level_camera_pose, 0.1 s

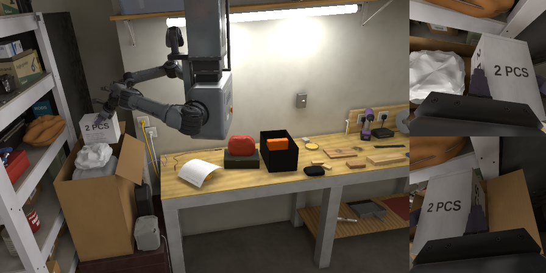R -706 649 1785, -64 72 -29, -26 15 95, 0. L -690 650 1623, -69 71 12, 2 -15 99, 0. Base. Camera 1124, -3 43 90, 100 6 0
R323662696436572471474515595000 L327662656431571512502485599000 B500500500

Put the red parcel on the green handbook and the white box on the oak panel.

R331656694437570467470517594000 L336656660430569516505482598000
